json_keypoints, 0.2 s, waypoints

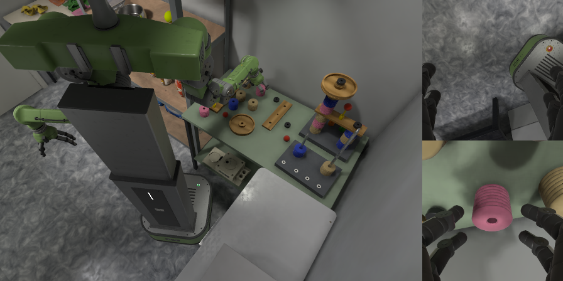R 589 -478 815, 29 -31 -90, 73 68 0, 65, tips 18 -40 147, 18 41 147, -18 41 147, -18 -41 147. L 12 508 890, 0 0 -100, 51 -86 0, 126, tips 18 74 147, 18 -74 147, -18 -74 147, -18 74 147. Base. Camera -546 -357 1942, 53 9 -84, 12 -99 -3
{"right": {"points": [554.2, -440.6, 923.7, 557.7, -507.3, 815.2, 620.1, -449.3, 815.1], "thumb": [18.4, -40.5, 146.9], "index": [18.4, 40.8, 146.6], "middle": [-18.4, 41.0, 146.9], "ring": [-18.4, -41.3, 146.9]}, "left": {"points": [12.2, 508.6, 1009.9, 49.4, 445.5, 890.0, -25.3, 571.0, 889.8], "thumb": [18.4, 74.0, 146.6], "index": [18.4, -74.1, 146.5], "middle": [-18.4, -74.1, 146.5], "ring": [-18.4, 74.1, 146.5]}, "base": [0.0, 0.0, 0.000]}

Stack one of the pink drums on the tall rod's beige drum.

{"right": {"points": [553.6, -440.7, 909.0, 557.0, -507.3, 800.5, 619.5, -449.3, 800.4], "thumb": [18.4, -40.7, 146.9], "index": [18.4, 40.4, 147.2], "middle": [-18.4, 41.9, 147.1], "ring": [-18.4, -41.9, 146.4]}, "left": {"points": [12.2, 508.4, 1009.8, 49.5, 445.5, 889.9, -25.2, 571.1, 889.8]}}
